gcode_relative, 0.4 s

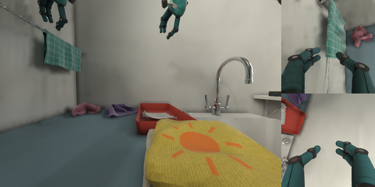R 710 -169 462, 83 17 -53, 44 38 81, 39, tips 0 -29 146, 12 28 147, -12 28 147. L 659 373 463, 50 53 -68, -5 -77 -63, 40, tips 0 29 145, 12 -28 147, -12 -28 147. Base. Head -3 3. Camera 194 -5 158, 100 -5 -5, -5 -100 0

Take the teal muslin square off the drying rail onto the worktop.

T1 G91 G1 X0.0 Y0.0 Z0.0 A0.0 B0.0 C0.0 S39.7
T2 G91 G1 X8.1 Y7.7 Z-10.5
